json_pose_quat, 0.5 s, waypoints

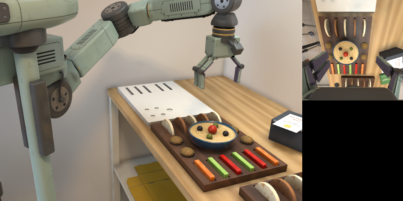R 603 -334 190, 0 0 -100, 85 -52 0, 120. Base. Camera -270 -729 517, 74 55 -38, 60 -80 2
{"arm": {"position": [0.603, -0.334, 0.190], "rotation": [0.001, 0.872, 0.489, 0.002], "gripper": 0.120}, "base": [0.000, 0.000, 0.000]}

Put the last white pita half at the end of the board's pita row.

{"done": true}
